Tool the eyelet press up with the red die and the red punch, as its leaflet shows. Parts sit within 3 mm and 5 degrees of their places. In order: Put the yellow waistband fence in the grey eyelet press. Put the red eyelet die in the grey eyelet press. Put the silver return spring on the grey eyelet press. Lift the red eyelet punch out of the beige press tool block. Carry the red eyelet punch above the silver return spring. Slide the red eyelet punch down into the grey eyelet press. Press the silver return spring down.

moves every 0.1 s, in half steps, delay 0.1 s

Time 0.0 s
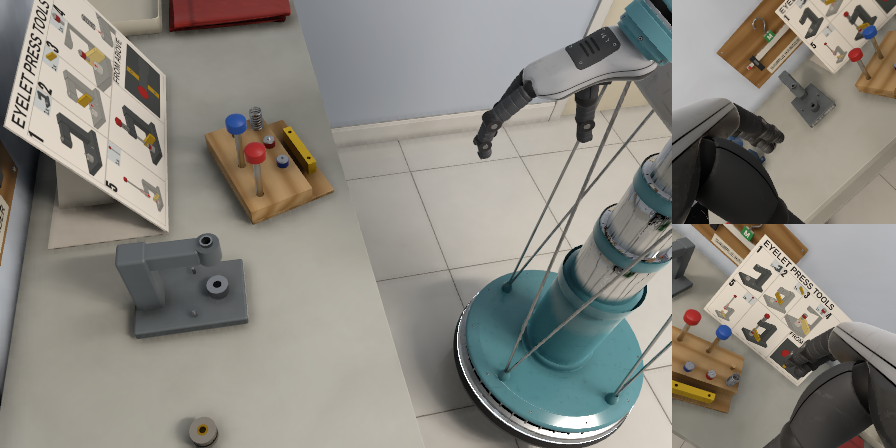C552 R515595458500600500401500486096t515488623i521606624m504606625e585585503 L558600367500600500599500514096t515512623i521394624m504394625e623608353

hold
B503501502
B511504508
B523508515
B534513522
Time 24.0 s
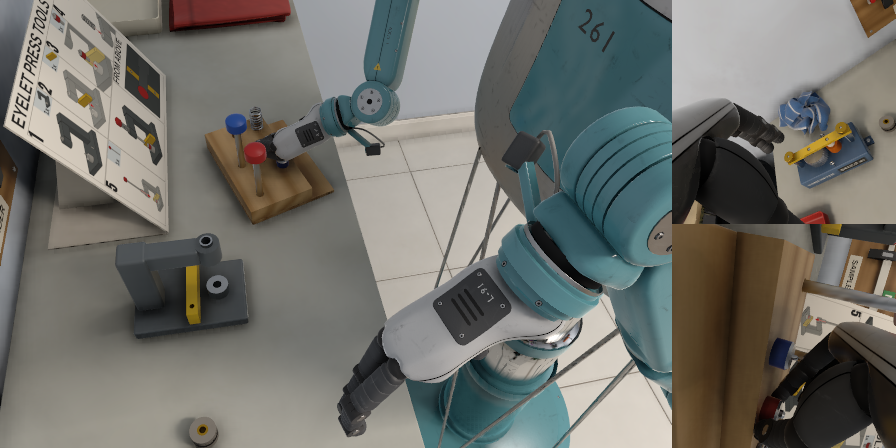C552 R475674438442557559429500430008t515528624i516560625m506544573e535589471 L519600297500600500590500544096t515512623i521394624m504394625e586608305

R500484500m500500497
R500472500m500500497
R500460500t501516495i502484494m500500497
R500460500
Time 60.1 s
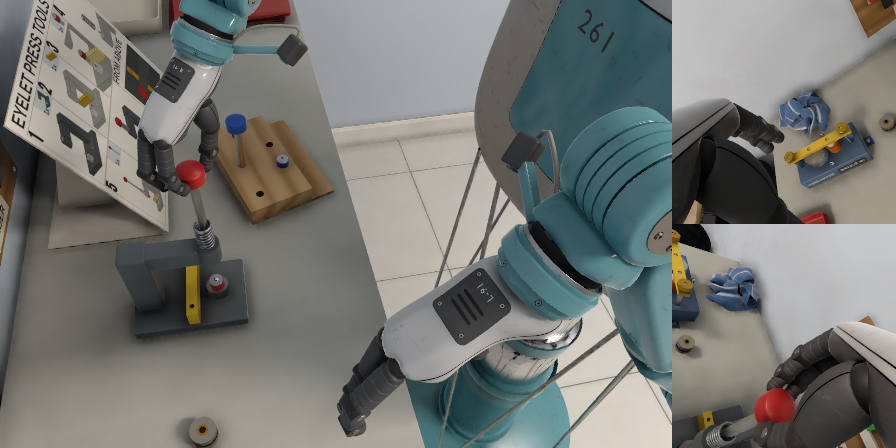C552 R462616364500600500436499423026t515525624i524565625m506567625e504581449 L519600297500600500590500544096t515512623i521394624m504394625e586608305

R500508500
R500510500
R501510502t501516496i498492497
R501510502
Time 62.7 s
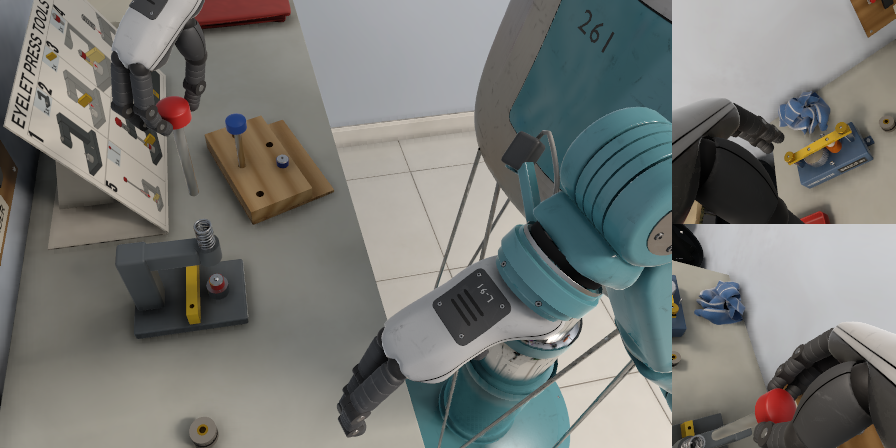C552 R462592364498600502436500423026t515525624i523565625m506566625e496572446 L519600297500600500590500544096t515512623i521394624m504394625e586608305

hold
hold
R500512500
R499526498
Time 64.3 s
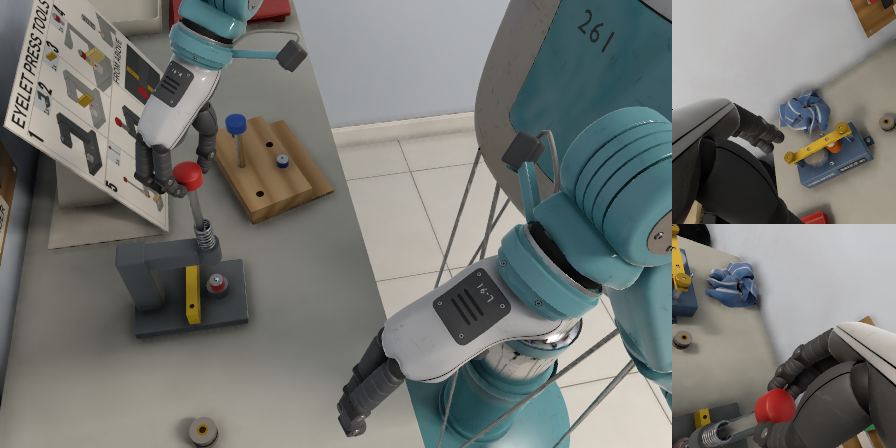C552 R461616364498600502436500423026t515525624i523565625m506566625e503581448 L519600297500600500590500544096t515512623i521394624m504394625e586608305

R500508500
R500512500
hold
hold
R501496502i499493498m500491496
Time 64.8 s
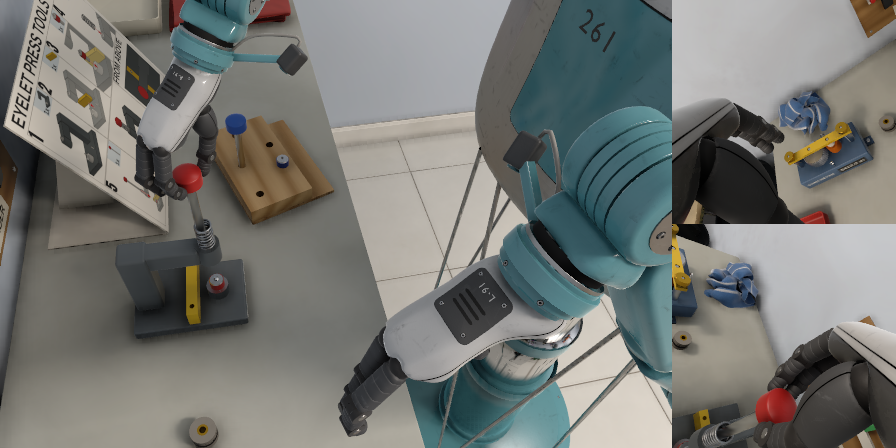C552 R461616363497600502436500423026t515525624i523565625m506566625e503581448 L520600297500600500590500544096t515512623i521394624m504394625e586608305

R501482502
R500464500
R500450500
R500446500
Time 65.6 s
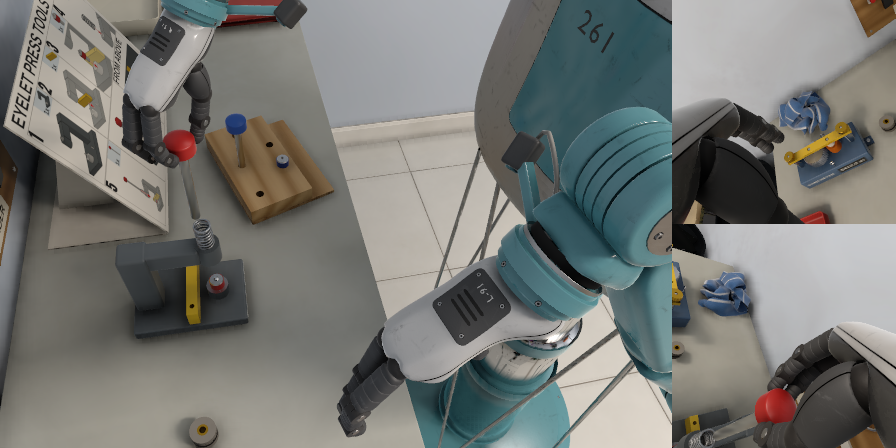C552 R461600364498600502436500423026t515525624i524565625m506566625e498575447 L519600297500600500590500544096t515512623i521394624m504394625e586608305

R500452500
R499468498
R499486498
R500496500
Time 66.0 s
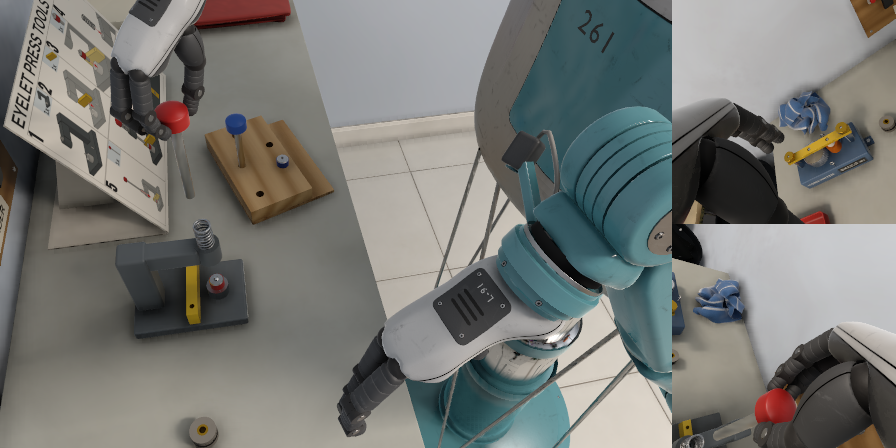C552 R461592363498600502436500423026t515525624i524565625m506566625e496572445 L519600297500600500590500544096t515512623i521394624m504394625e586608305

hold
hold
R503512501
R504524500
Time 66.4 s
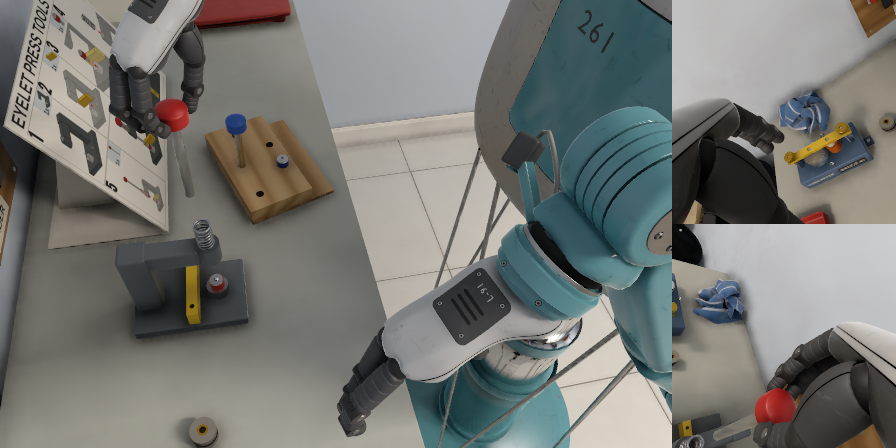C552 R461592364498600502436500423026t515525624i524565625m506566625e497573446 L519600297500600500590500544096t515512623i521394624m504394625e586608305

R505540501
R508552502
R508554502
R508548502
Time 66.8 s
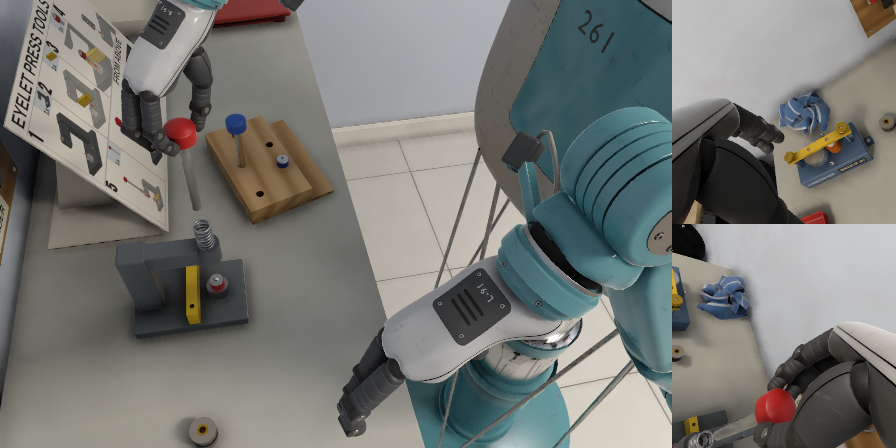C552 R462602364498600502436500423026t515525624i524565625m506566625e500576448 L519600297500600500590500544096t515512623i521394624m504394625e586608305

R504542502
R501538502
R500536500
R503546501
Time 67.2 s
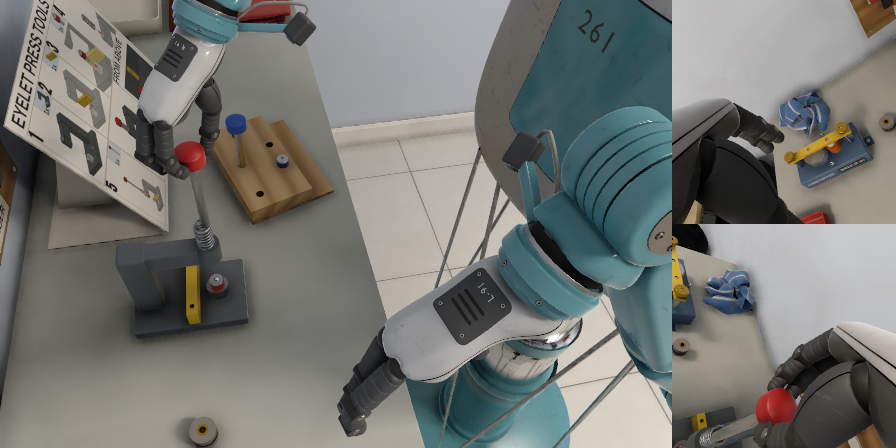C552 R463609364497600502436499423026t515524624i524565624m506566624e502579449 L520600297500600500590500544096t515512623i521394624m504394625e586608305

R500536500
R500514500i500496500m500496500
R500508500t500505499i500496500m500496500
R500508500i500496500
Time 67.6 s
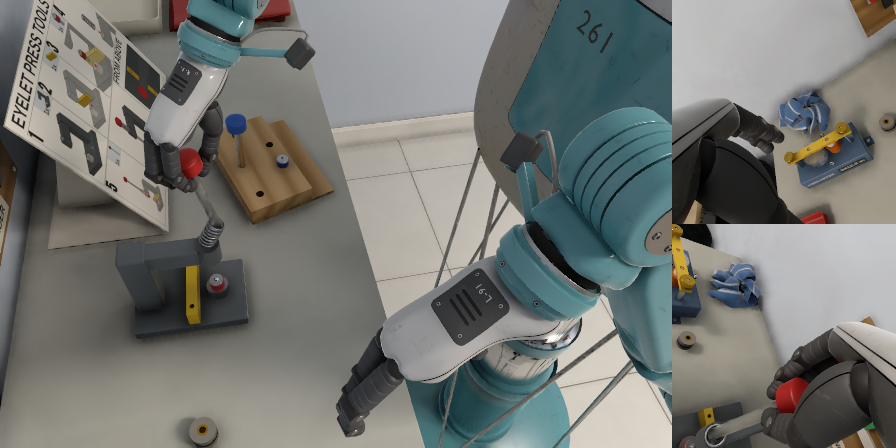C552 R463615364498600502436500423007t516537621i523559624m506560623e504581449 L519600297500600500590500544096t515512623i521394624m504394625e586608305

R500510500t500505499i499495499m500495498
R500510500t500506498i499495499m500494498
Rt500506499
Ri500499500
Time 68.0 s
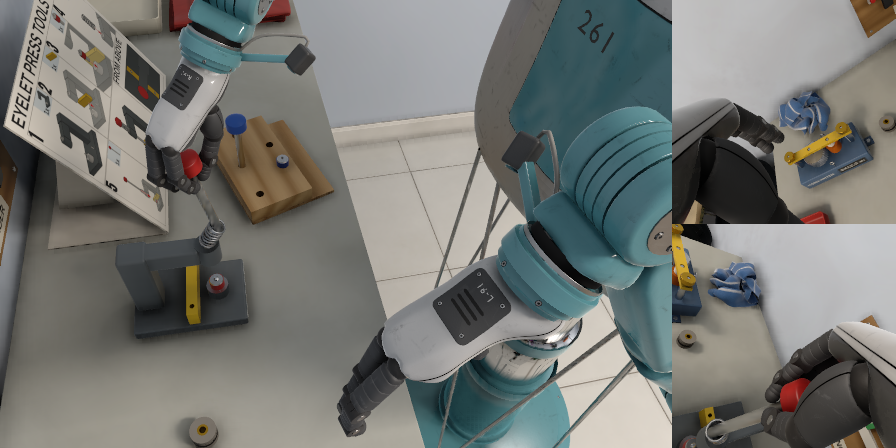C552 R463617364497600502436500423004t516537622i522555623m507558623e504581449 L519600297500600500590500544096t515512623i521394624m504394625e586608305

Rt499507498m499494498
Rt499508498i500498500m499493498
hold
hold
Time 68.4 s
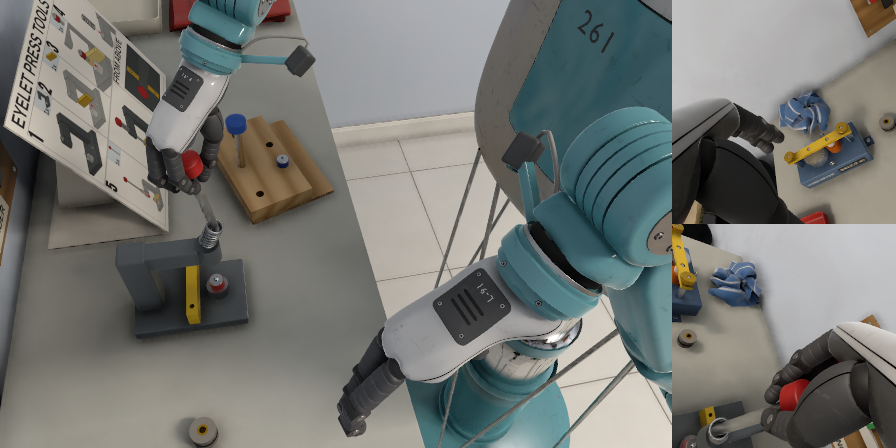C552 R463617364497600502436500423004t516537622i523555624m506557623e504581449 L519600297500600500590500544096t515512623i521394624m504394625e586608305

Rt499509497m500492497 L489506504501504502500e504500486
Ri500497499 L476512510503508505500e507498473
L458520515505514509500e511498463
L440528521506520515500e512496456
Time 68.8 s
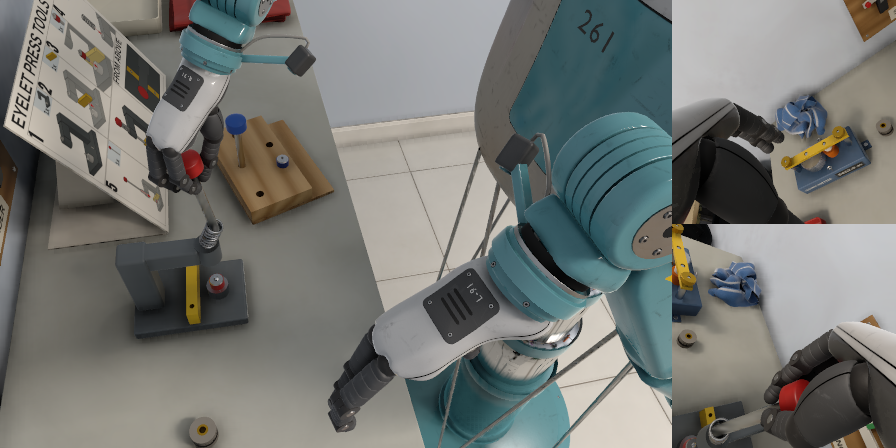C552 R463617364497600502436500423004t516537623i523555624m506557624e504581449 L516602299498600501591502541096t515512623i521394624m504394625e587608300

L425536525510528517500e511492443
L414542531514536520500e504482431
R500502500 L408544533516542519500e495480440
L407546531516546519500e482480462
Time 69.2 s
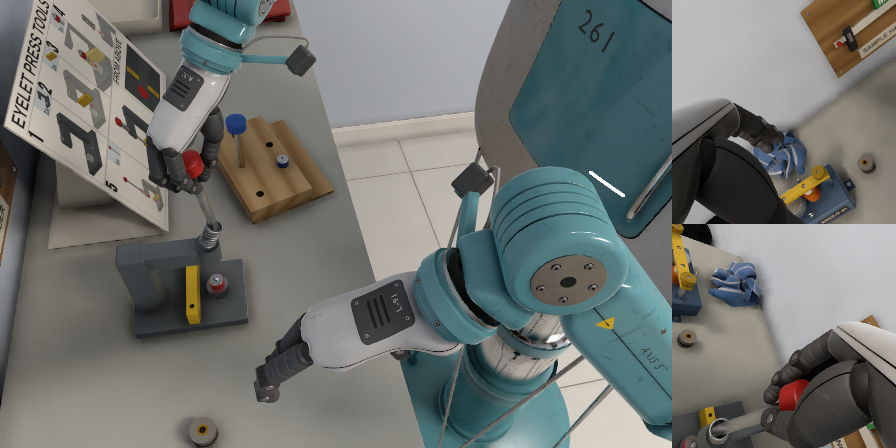C552 R463617364497600502436500423003t516537623i523554624m506557624e504581449 L499610305487599510597510520096t515512623i521394624m504394625e586604287

Ri500499500m499491496 L410544532517548518500e471472462
L415542529517550518500e459464466
L424534521515546514500
L437528518514540513500e450464490
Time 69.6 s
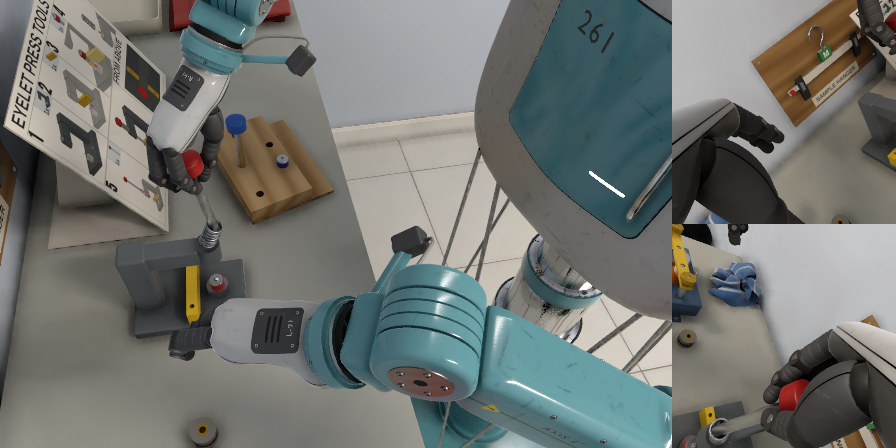C552 R463617364497600502436500423003t516537623i524555624m506557623e504581449 L480619312484595527597520487096t515512623i521394624m504394625e578597281

L455520514510530510500e458470492
L470512508507518508500e471476494
L484506505
L494502501501502502500
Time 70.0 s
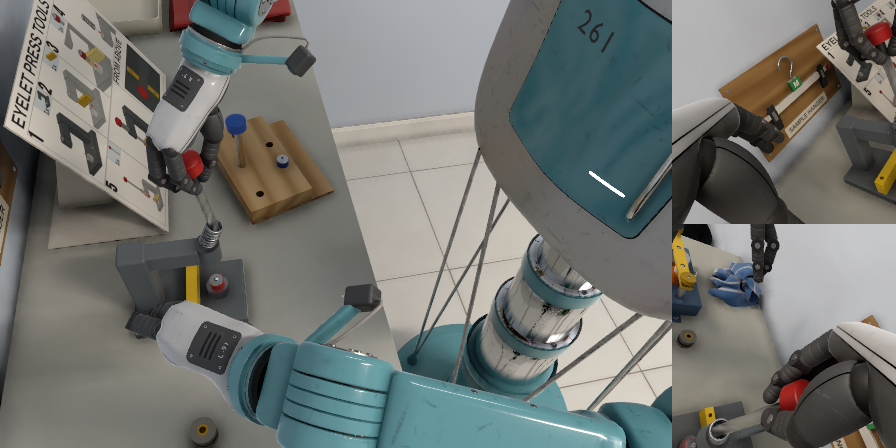C552 R463617364497600502436500423003t516537623i524555624m506557623e504581449 L471623315484592536592527470096t515512623i521394624m504394625e571592280

L500500500
L500498500
Rt498508498m500490496
R502500499501500502500
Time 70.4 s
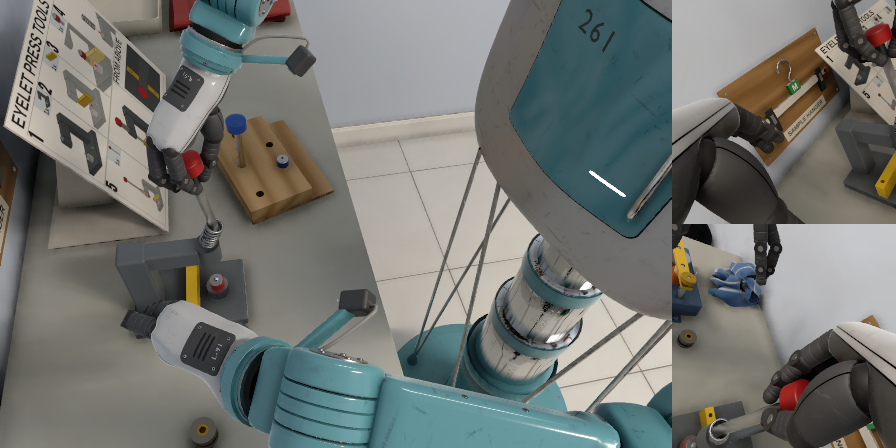C552 R463617364497600502436500423003t516537623i524555624m506557623e504581449 L471623315484592536591527470096t515512623i521394624m504394625e571592280

R503498501500500504500
R503500501500500504500
R500500500500500504500
R499500498501500506500
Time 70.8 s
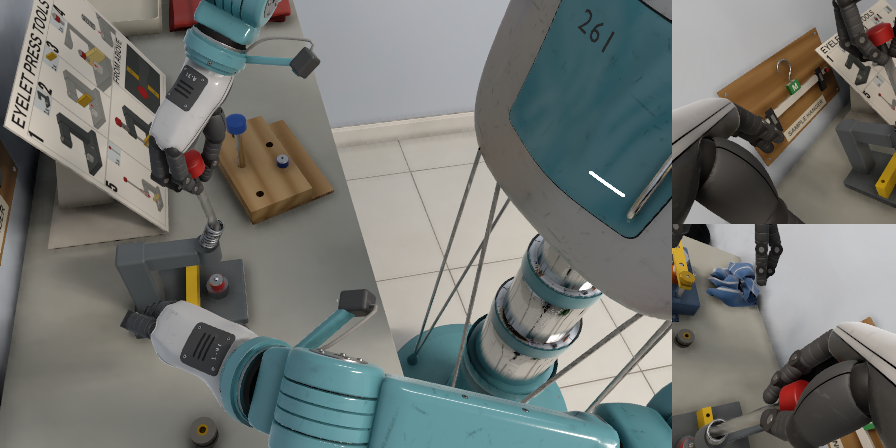C552 R463617364494600502436498423004t515537623i524554624m507557624e505581450 L471623315484592536591527470096t515512623i521394624m504394625e571592280

R499502498500500507500
R500502500499500505500
R498502501500500504500
R496504500501500506500
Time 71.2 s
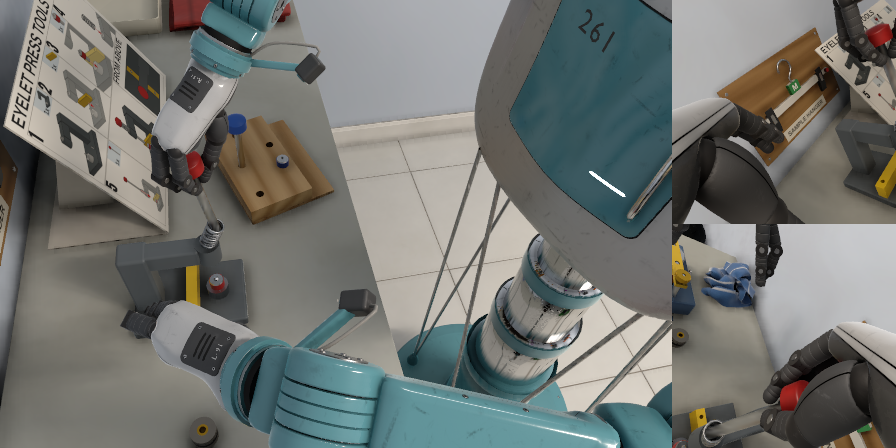C552 R463617364490599502436495423004t515536623i524554624m507557624e505582450 L471623315484592536591528470096t515512623i521394624m504394625e571592280

R497504499501500506500
R500504500501500506500
R500504500500500504500i499500500m499490494
R498504501499500503500
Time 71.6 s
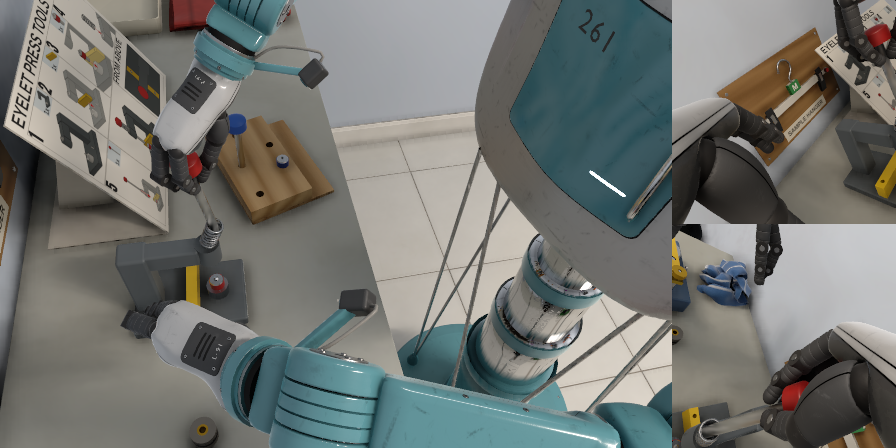C552 R463617364485599503437493423004t515537623i523554624m507557624e506582450 L471623315484592536591528470096t515512623i521394624m504394625e571592280

hold
R497502499
hold
hold
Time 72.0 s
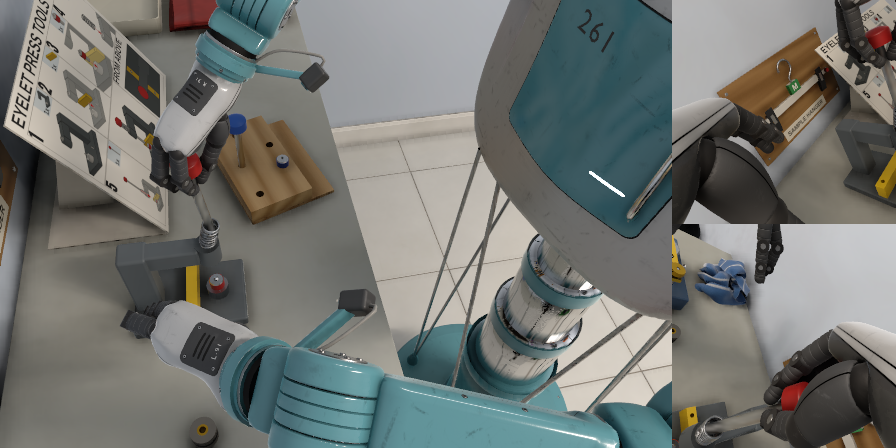C552 R462618364485599503437493423004t515536623i523554624m506556624e506583450 L471623315484592536591527470096t515512623i521394624m504394625e571592280

hold
hold
R502500499502500503500
R505500497504500507500
R505500497502500508500
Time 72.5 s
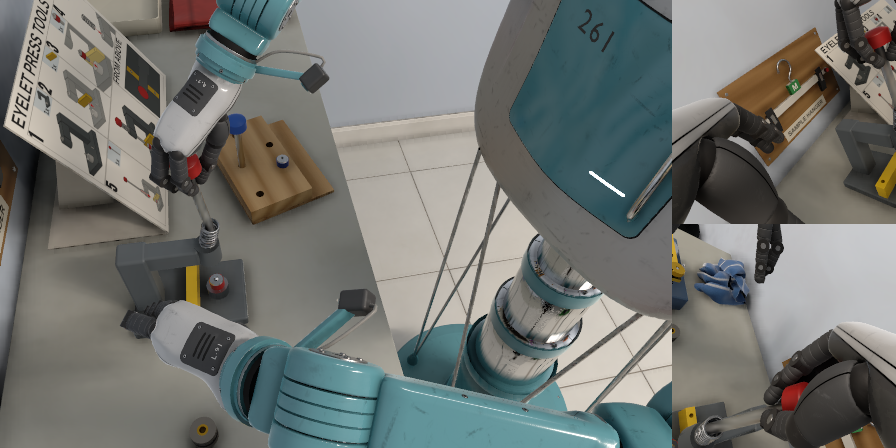C552 R462618364483598504437492423004t515536623i523554624m506556624e506583450 L471623315484592536591527470096t515512623i521394624m504394625e571592280

R502502499502500508500
R500504500504500507500
R499504498504500507500
R501502497502500508500
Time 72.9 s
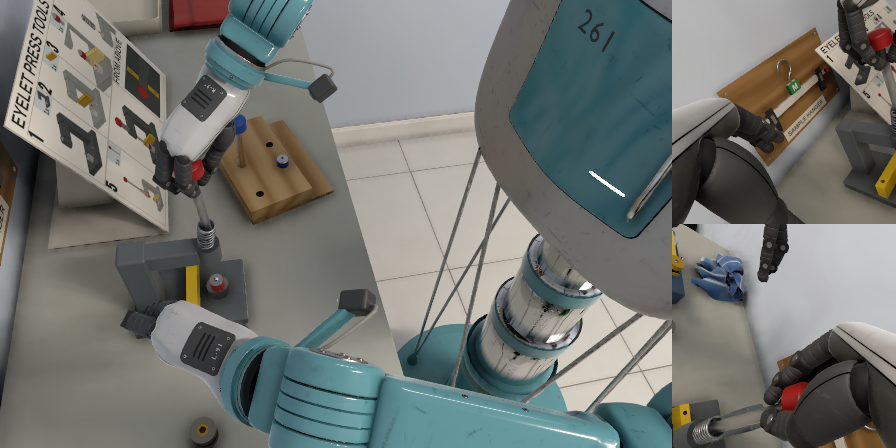C552 R462618364478597506437490423004t515536623i523554624m506556624e507584449 L471623315484592536591527470096t515512623i521394624m504394625e571592280

R502502499502500508500
R500502500
R498502501
R497500502
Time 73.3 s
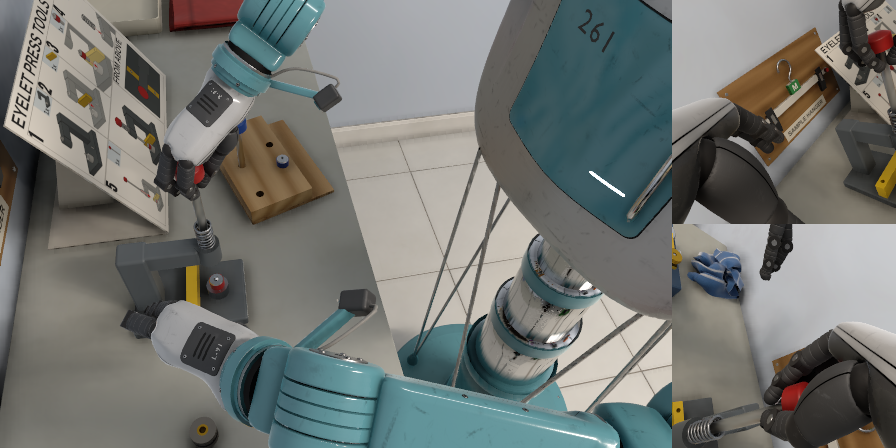C552 R462619363474596507438489423004t515536623i523554624m506556624e507585449 L471623315484592536591527470096t515512623i521394624m504394625e571592280

hold
hold
hold
R502502499
R502506499
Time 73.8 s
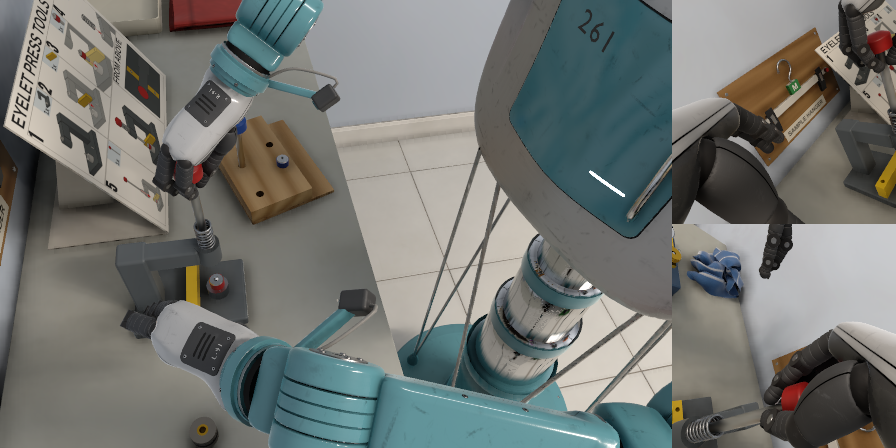C552 R462619364474596507438489423004t515536623i523554624m506556624e507585449 L471623315484592536591527470096t515512623i521394624m504394625e571592280

R502510499
R500510500
R500508500
R500508500
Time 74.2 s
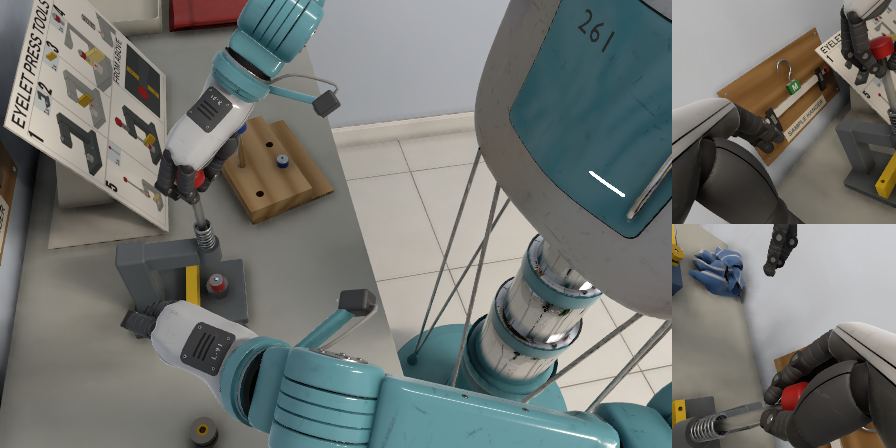C552 R462621363474596507438489423004t515536623i523554624m506556624e508585449 L471623315484592536591527470096t515512623i521394624m504394625e571592280

R502508499
R502506499
R500506500
R500506500t497509497i501500500
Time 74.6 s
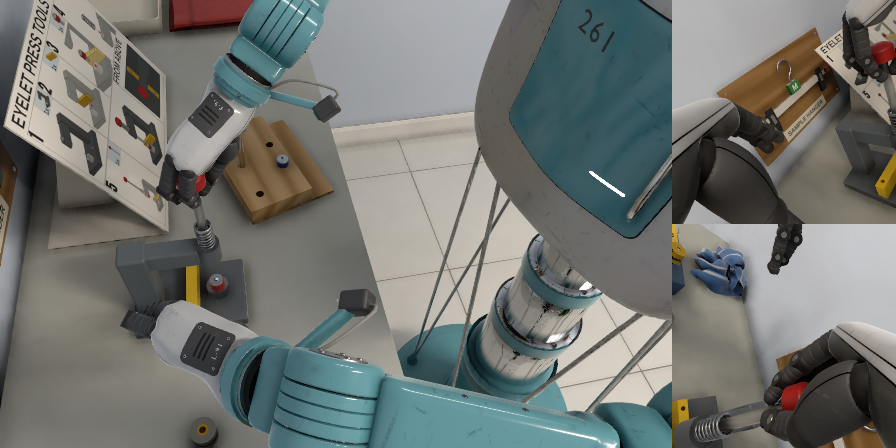C552 R462623363474596507438489423004t515536623i523554624m506556624e508586449 L471623315484592536591527470096t515512623i521394624m504394625e571592280

hold
hold
Rt498509497i499496498
hold
R500500500
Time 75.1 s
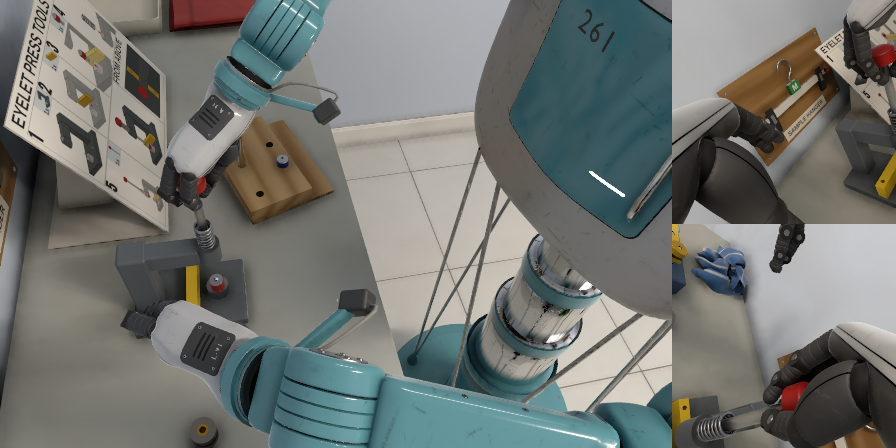C552 R462624363474596507438489423003t515536623i523553623m506557624e508586449 L471623315484592536591527470096t515512623i521394624m504394625e571592280

R500508500i500499500
R500518500
R501526502
R501534502
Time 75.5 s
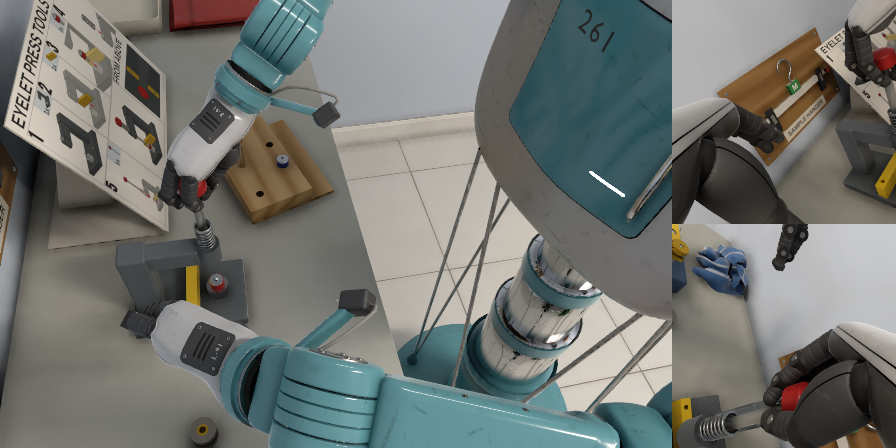C552 R462626363474596507438489423003t515536623i523552623m506556624e509587449 L471623315484592536591527470096t515512623i521394624m504394625e571592280

R500538500
R500536500
R501528502
R501522502t499507498m499492496
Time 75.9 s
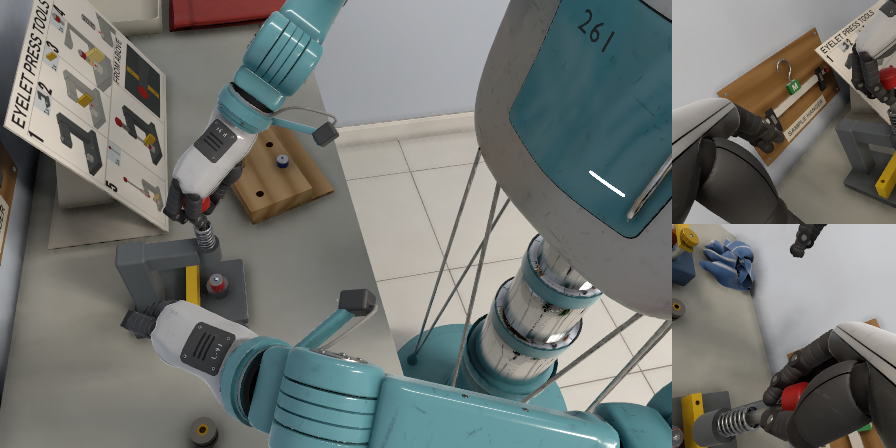C552 R462634364474596507438489423003t515536623i523552623m506556624e512590449 L471623315484592536591527470096t515512623i521394624m504394625e571592280

R500512500t500502499i500499500m500497499
Rt500499500i500501500m500501500
Rt500499500i500502500
Rt499498500i500503500m500502500
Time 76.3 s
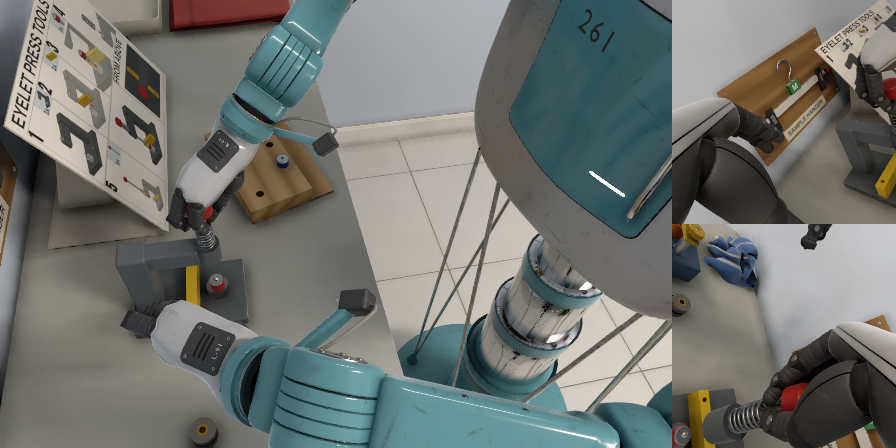C552 R462636364474596507438489423005t516535623i523553623m506558624e512590448 L471623315484592536591527470096t515512623i521394624m504394625e571592280

Rt500498500i500503500m500502500
Rt500494500i500508501m500506500
Rt500491500i501511501m500509500
Rt500490500i501510501m500510500
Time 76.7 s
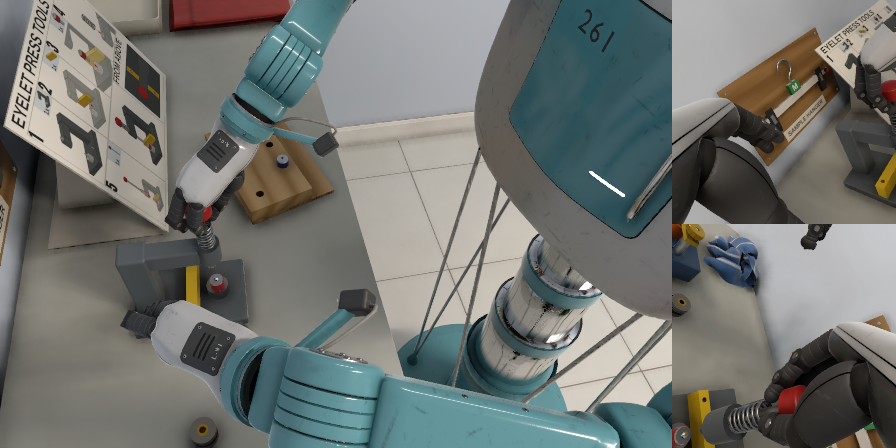C552 R462636364474596507438489423015t515530624i523559624m506563624e512590448 L471623315484592536591527470096t515512623i521394624m504394625e571592280

Ri500507501m500508500
Rt500497501
R500504500t500501501i500502501m500501501
R500510500t500504500i500500501
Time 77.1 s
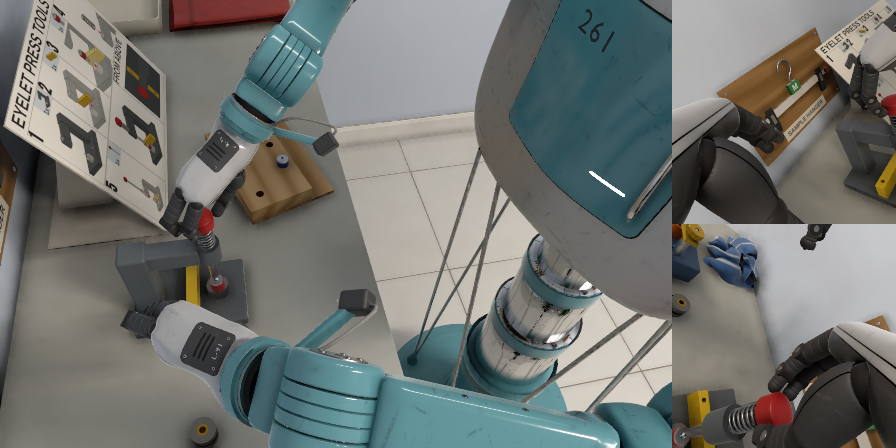C552 R462636364474596507438489423033t515522624i524568625m506572625e512590448 L471623315484592536591527470096t515512623i521394624m504394625e571592280

R502516499t500510498i500497499m500496499
R502518499t500502500i500500499m500496500
R500518500t500504499i500498499m500498499
R498518501t501507499i500496500m500497500
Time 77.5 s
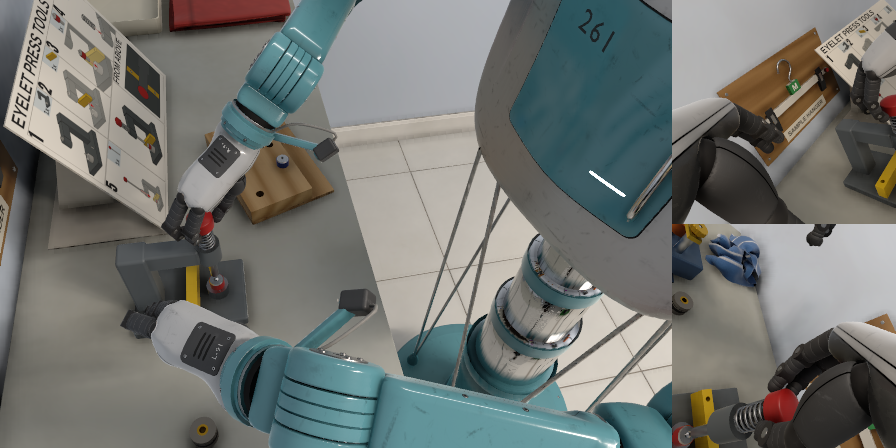C552 R462639363474596507438489423028t515525624i524567625m506570625e513591448 L471623315484592536591527470096t515512623i521394624m504394625e571592280

R500514500m500497499e497500499
R500508500t500501500i500499500m500499500
Rt499495501i500504500
Rt499493502i500505501
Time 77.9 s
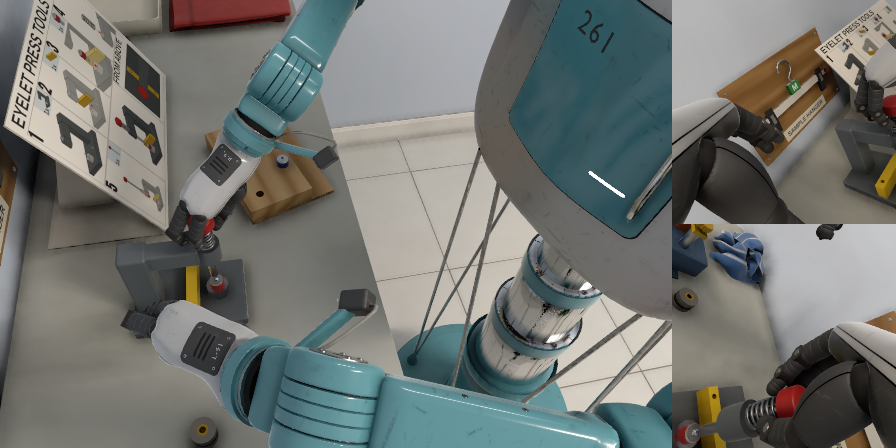C552 R462642364474596507438489423021t516530623i524564625m506568625e513591448 L471623315484592536591527470096t515512623i521394624m504394625e571593280

R500500500t499495501
Rt500498500
Rt500498500i500502500m500502501
Rt500493500i500508500m500508501
Rt500489500i500512500m500512500
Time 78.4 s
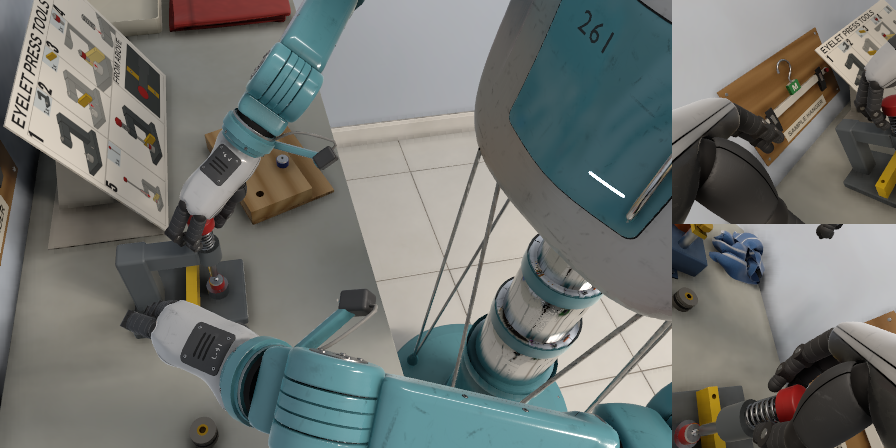C552 R462641364474596507438489423031t515524625i524569626m506570625e513591448 L471623315484592536591527470096t515512623i521394624m504394625e571592280

hold
hold
hold
hold
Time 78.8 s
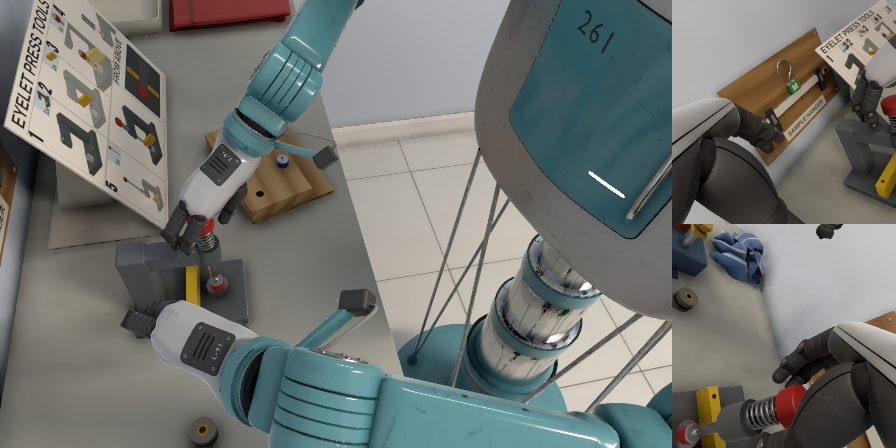C552 R462642364474596507438489423052t515513624i524581626m506581625e513591448 L471623315484592536591527470096t515512623i521394624m504394625e571593280

hold
R500498500
R500490500
R500480500
R500472500
R500466500
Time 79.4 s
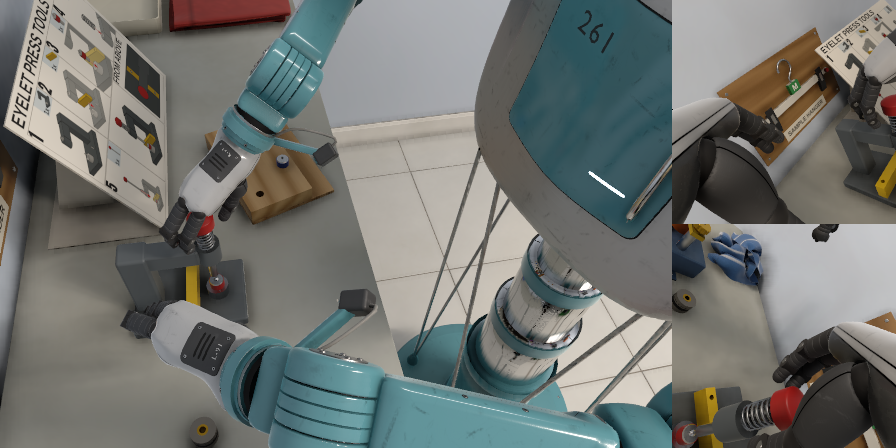C552 R462639364474596507438489423052t515513624i524581626m506581625e512590448 L471623315484592536591527470096t515512623i521394624m504394625e571593280

R499456503
R500448512
R503446537
R504448562
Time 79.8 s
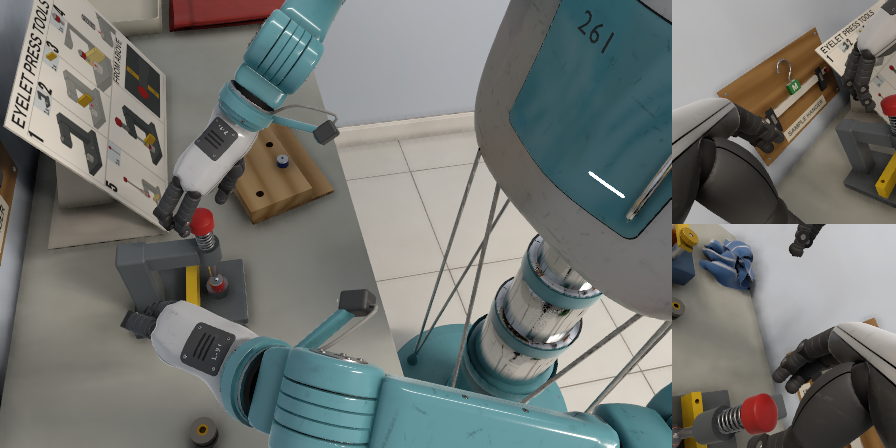C552 R462629365474596507438489423052t515513624i524581626m506581625e510586453 L471623315484592536591527470096t515512623i521394624m504394625e571593280

R505456571
R503466565
R502476547
R501484530
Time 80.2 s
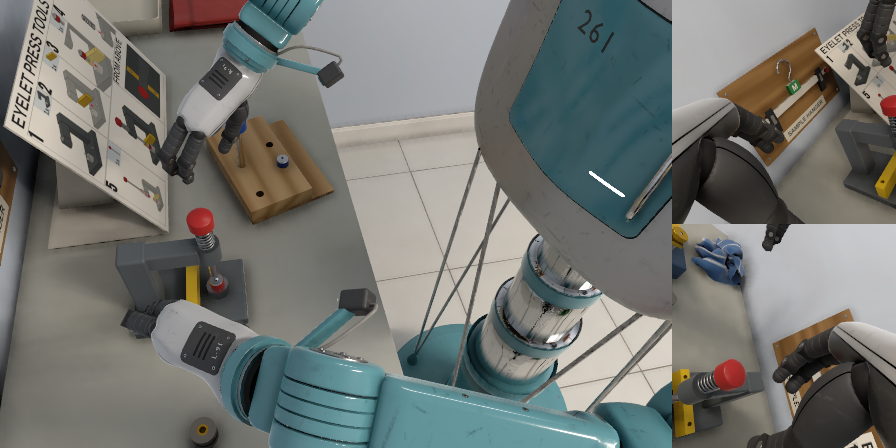C552 R463620380473596507438489423052t515513624i524581626m506581625e512576466 L471623315484592536591528470096t515512623i521394624m504394625e571593280

R501492513
R500498504
hold
hold
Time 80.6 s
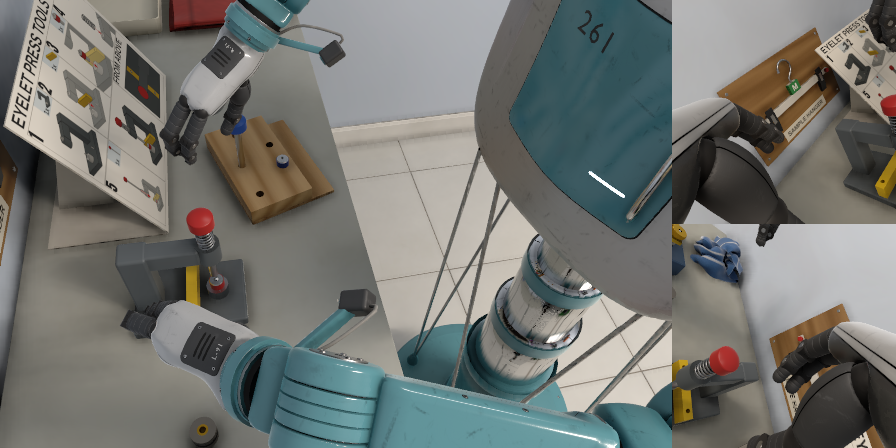C552 R463619382474596507438489423052t515513624i524581626m506581625e512574467 L471623315484592536591527470096t515512623i521394624m504394625e571593280

hold
hold
hold
hold
